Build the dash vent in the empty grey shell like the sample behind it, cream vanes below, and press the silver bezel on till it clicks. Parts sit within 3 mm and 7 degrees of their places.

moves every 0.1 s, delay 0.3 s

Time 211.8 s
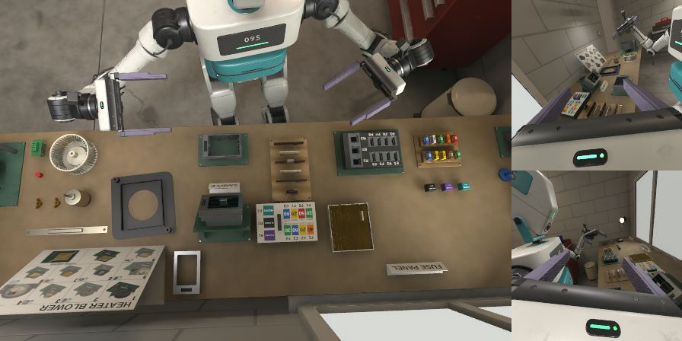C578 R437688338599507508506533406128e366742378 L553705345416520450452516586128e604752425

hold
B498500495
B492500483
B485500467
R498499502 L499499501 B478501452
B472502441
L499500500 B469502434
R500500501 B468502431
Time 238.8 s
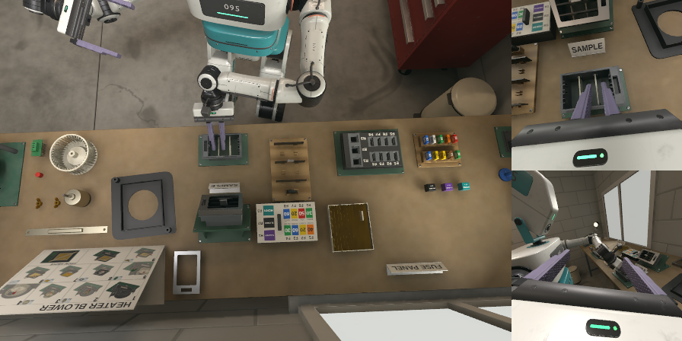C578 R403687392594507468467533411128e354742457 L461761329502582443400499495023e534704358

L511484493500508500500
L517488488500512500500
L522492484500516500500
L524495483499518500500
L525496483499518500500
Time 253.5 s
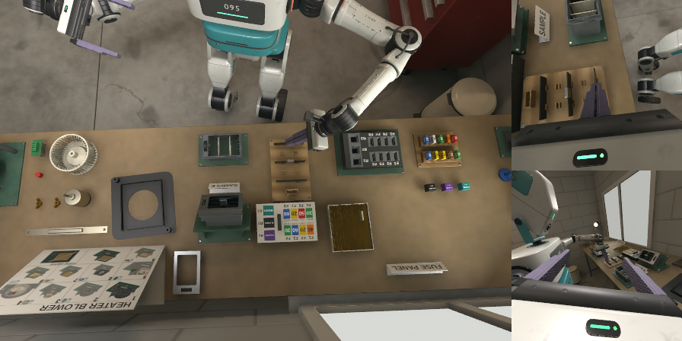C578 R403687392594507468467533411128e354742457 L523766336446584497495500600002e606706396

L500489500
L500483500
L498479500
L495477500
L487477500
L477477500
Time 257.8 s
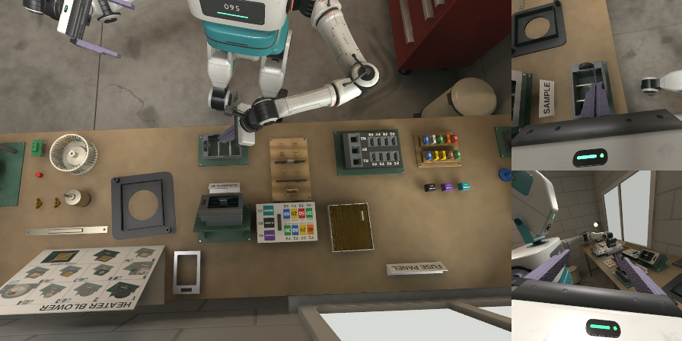C578 R403687392594507468467533411128e354742457 L465757336446584497495500600002e571704364

hold
hold
hold
L500500500500500500511
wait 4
L500499500
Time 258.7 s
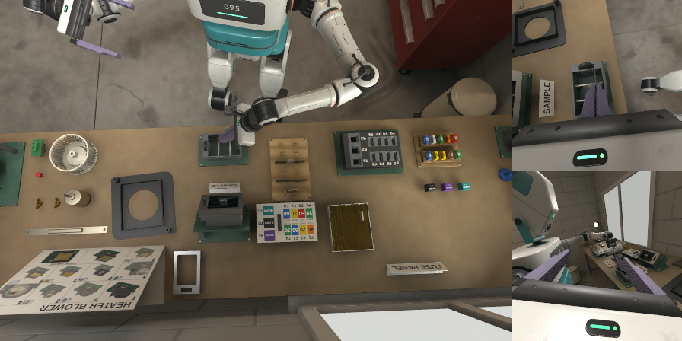C578 R403687392594507468467533411128e354742457 L465757336446584497495500600012e571704364

L500496500
L500489500
L502483499
L506481496
L513482492
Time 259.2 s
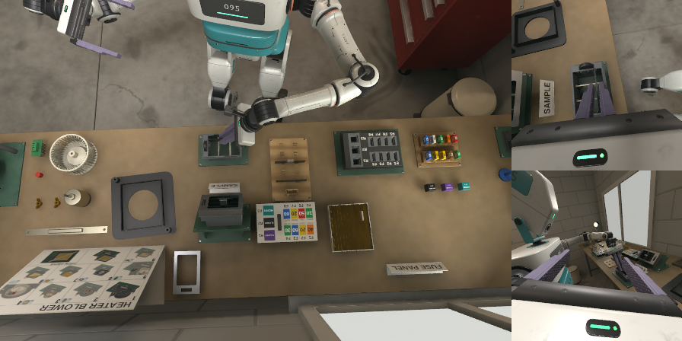C578 R403687392594507468467533411128e354742457 L465755336446584497495500600013e571703364

L523486486
L533490481501500501500
L540496477
L543500474500500501500
L543503473
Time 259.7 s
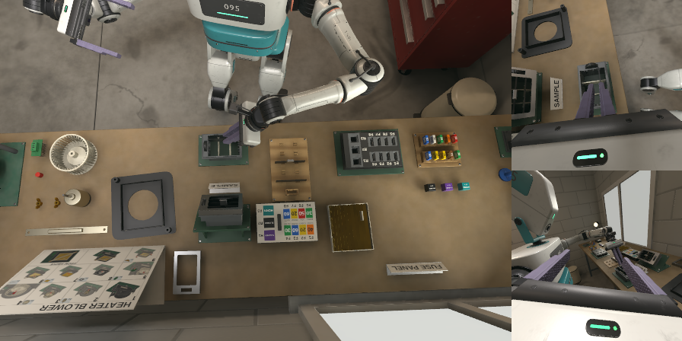C578 R402688392594507468467533411128e354742457 L473746331445584497495500600013e577701367

L544505474500500501500
L544506474
L544507474e510501507
L543508474500500500500e507500506
L542509474500500501500
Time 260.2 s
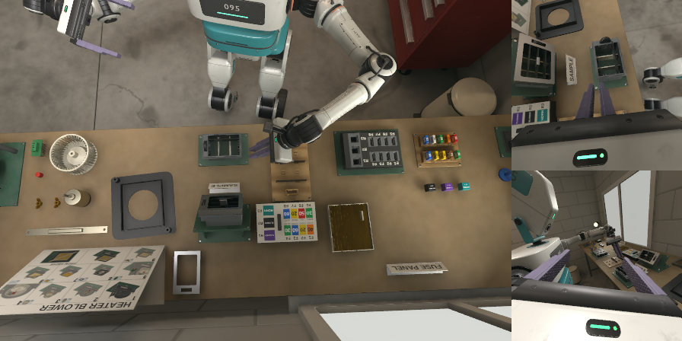C578 R402687392594507468467533411128e354742457 L496747317443582498495500600013e586704373

L539513477
L534517480
L525520485
L516521490499499500500
L507522495
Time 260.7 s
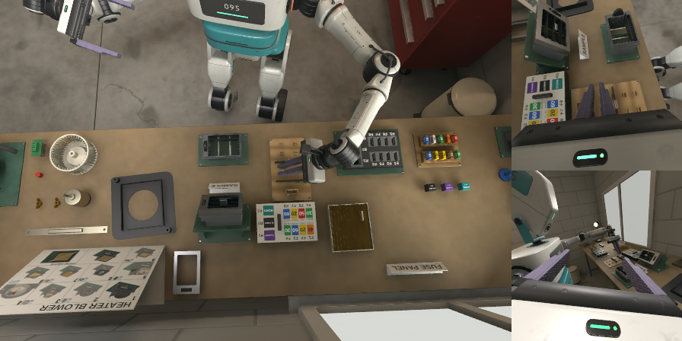C578 R403687392594507468467533411128e354742458 L519753304442581498496499600013e587706374

L502520498
L500517500
L500512500
L500508500
L500504500
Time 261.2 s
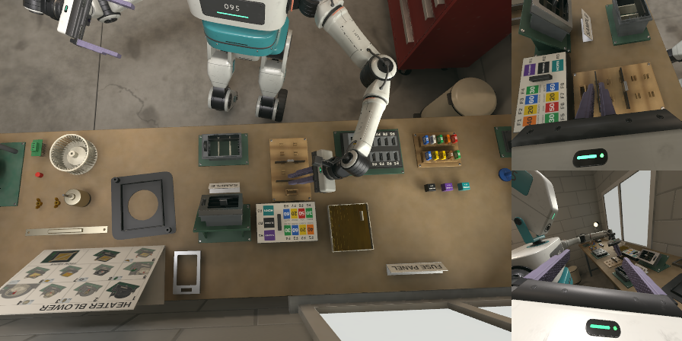C578 R403688392594507468467533411128e354742458 L525764301442581497495500600013e587710374

hold
hold
L500500500500500500487
hold
hold
hold
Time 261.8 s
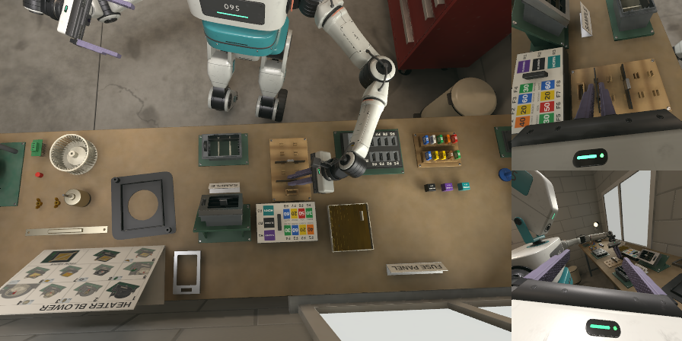C578 R403687392594507468467533411128e354742458 L525767301442581497495500600013e587711374

hold
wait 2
L500498500
L500496500
L500490500
L500485500
